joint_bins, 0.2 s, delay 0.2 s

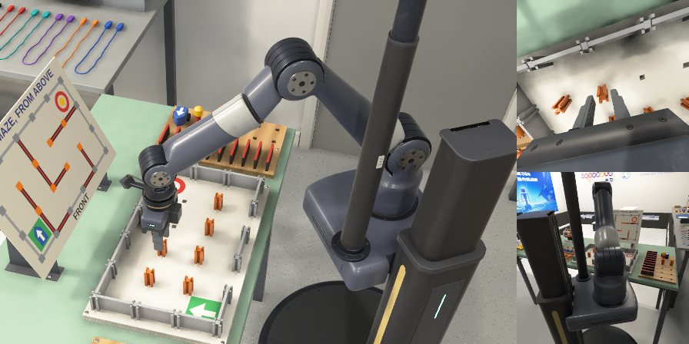R joints -86 55 67 0 58 28, 102 549 55, 0 0 -100, 85 -53 0, 31. Torso joints 507. Base. Camera -841 743 1168, 67 -30 -68, -35 -94 7

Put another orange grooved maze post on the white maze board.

142 118 144 128 123 114 73 128 128 128 128
